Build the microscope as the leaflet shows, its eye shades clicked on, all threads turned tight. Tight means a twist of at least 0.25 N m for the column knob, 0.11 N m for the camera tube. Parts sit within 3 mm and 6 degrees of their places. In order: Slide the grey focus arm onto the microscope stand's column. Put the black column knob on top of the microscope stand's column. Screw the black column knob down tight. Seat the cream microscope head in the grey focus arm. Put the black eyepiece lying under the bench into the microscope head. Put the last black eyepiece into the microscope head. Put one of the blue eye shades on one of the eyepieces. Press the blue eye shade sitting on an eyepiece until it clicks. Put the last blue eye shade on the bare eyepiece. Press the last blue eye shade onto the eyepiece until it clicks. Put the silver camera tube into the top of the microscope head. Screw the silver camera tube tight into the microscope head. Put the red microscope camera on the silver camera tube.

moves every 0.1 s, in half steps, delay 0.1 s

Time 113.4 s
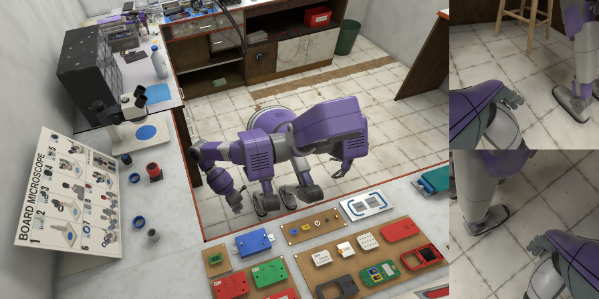C550 R487835435464560571542579455096t515481619i521613620m504613622r488614617e453737448 L645843489443577530506468595096t515512623i521394624m504394625r487393622e627747493

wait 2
Rt500501501i501499501r500496501
Rt500503503i502497503m501498502r499476502
Rt500505504i502494504m501495503r501440487
Rt500506503i502494503m502494503r502435460
Rr503455448
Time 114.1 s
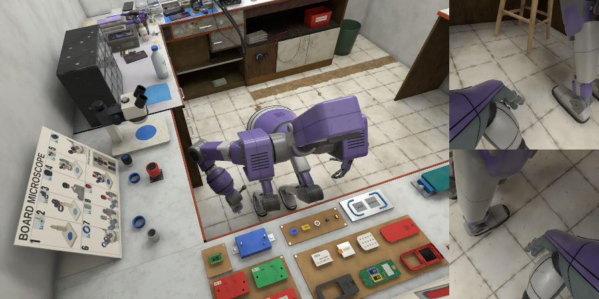C550 R487835435464560571542579455096t515485622i523608624m505609624r488556605e453737449 L645843489443577530506468594096t515512623i521394624m504394625r487393622e627747493

hold
hold
Rr500499495
hold
R498502496498500500500r500500499
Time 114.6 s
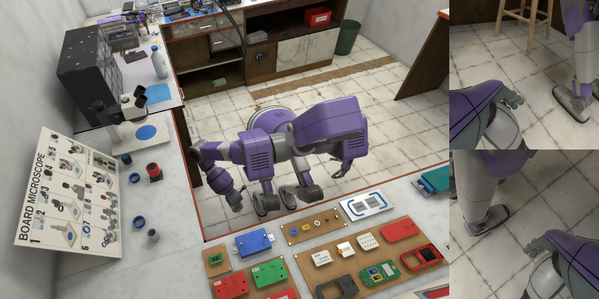C550 R487835435464560571542579455096t515487623i524606624m506607625r490540566e453737449 L645843489443577530506468594096t515512623i521394624m504394625r487393622e627747493

R490512482494508504500
R475530457484520512500
R456548425470534521500e520528502
R432558395459548529500e526538501
R409562376449560533500e538548505
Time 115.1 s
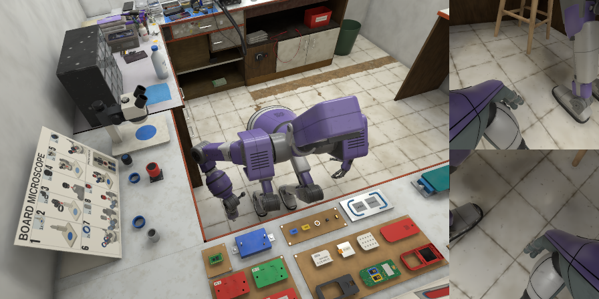C550 R478845419471569566517571432096t515487623i524606624m506607625r490540566e457743449 L645843489443577530506468594096t515512623i521394624m504394625r487393622e627747493

R391558374443568533500e548554505
R375552379437576533500e556560501
R370544403437578531500e562562495
R373540431439580527500e570564491
R393540464446576519500e574562486
